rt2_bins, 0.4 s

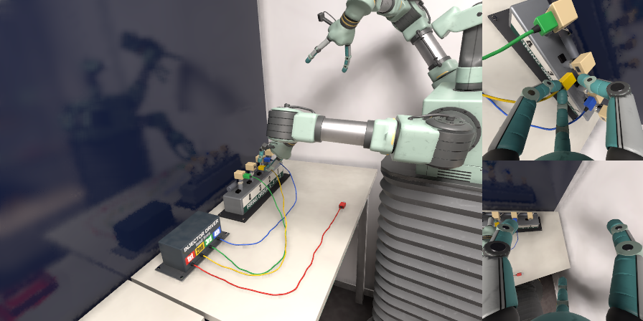R 471 -114 564, 65 -35 -68, -45 -89 3, 142, tips 0 -82 147, 71 41 147, -71 41 147. L 642 87 167, 65 9 -76, 75 11 66, 22, tips 0 35 147, 9 -6 148, -9 -6 148. Base. Camera -29 975 630, 63 -69 -36, -76 -64 -11

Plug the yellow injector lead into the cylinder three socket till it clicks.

0 128 128 128 128 128 128 0 128 128 128 128 128 128 128 128 128 129 128 128 128 128 129 243 128 128 128 128 128 128 128 128 128 128 128 128
